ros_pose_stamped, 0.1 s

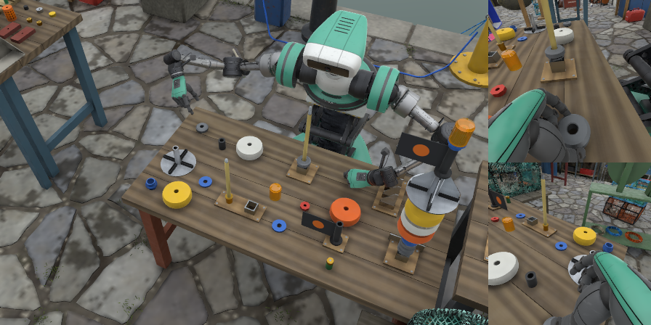R 452 -527 179, -12 48 -87, 97 26 1, 50, tips 15 2 125, 15 92 125, 6 43 74, -10 41 66, -22 39 60. L 429 212 35, -47 -12 -87, -26 97 1, 33, tips 15 -13 124, 15 -78 125, 7 -44 64, -9 -41 57, -21 -41 52. Base. Camera 1692 352 1523, -58 -30 -76, -44 90 -2
right_pose: {position: {x: 0.4522, y: -0.5274, z: 0.1788}, orientation: {x: -0.588, y: -0.767, z: -0.158, w: 0.201}}
right_gripper: {position: 0.0503}
right_thumb: {thumb_x: 0.0149, thumb_y: 0.0022, thumb_z: 0.1245}
right_index: {index_x: 0.0151, index_y: 0.0915, index_z: 0.1254}
right_middle: {middle_x: 0.0062, middle_y: 0.0435, middle_z: 0.0739}
right_ring: {ring_x: -0.0098, ring_y: 0.0406, ring_z: 0.0661}
right_little: {little_x: -0.0217, little_y: 0.0391, little_z: 0.0598}
left_pose: {position: {x: 0.4287, y: 0.2125, z: 0.0352}, orientation: {x: 0.127, y: -0.959, z: 0.030, w: 0.250}}
left_gripper: {position: 0.0328}
left_thumb: {thumb_x: 0.0146, thumb_y: -0.0131, thumb_z: 0.1244}
left_index: {index_x: 0.0148, index_y: -0.0782, index_z: 0.1251}
left_middle: {middle_x: 0.0065, middle_y: -0.0436, middle_z: 0.0637}
left_ring: {ring_x: -0.0095, ring_y: -0.0407, ring_z: 0.0574}
left_little: {little_x: -0.0214, little_y: -0.0408, little_z: 0.0520}
base: {forward: 0.0000, left: 0.0000, turn_left: 0.000}

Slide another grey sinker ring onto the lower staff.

right_pose: {position: {x: 0.4518, y: -0.5277, z: 0.1790}, orientation: {x: -0.588, y: -0.767, z: -0.158, w: 0.201}}
right_gripper: {position: 0.0508}
right_thumb: {thumb_x: 0.0150, thumb_y: 0.0015, thumb_z: 0.1245}
right_index: {index_x: 0.0151, index_y: 0.0914, index_z: 0.1254}
right_middle: {middle_x: 0.0062, middle_y: 0.0437, middle_z: 0.0737}
right_ring: {ring_x: -0.0098, ring_y: 0.0407, ring_z: 0.0654}
right_little: {little_x: -0.0215, little_y: 0.0391, little_z: 0.0599}
left_pose: {position: {x: 0.4381, y: 0.2004, z: 0.0848}, orientation: {x: 0.140, y: -0.959, z: 0.029, w: 0.245}}
left_gripper: {position: 0.0183}
left_thumb: {thumb_x: 0.0162, thumb_y: -0.0371, thumb_z: 0.1203}
left_index: {index_x: 0.0175, index_y: -0.0547, index_z: 0.1203}
left_middle: {middle_x: 0.0065, middle_y: -0.0446, middle_z: 0.0626}
left_ring: {ring_x: -0.0096, ring_y: -0.0409, ring_z: 0.0573}
left_little: {little_x: -0.0211, little_y: -0.0409, little_z: 0.0516}
base: {forward: -0.0002, left: 0.0000, turn_left: 0.000}
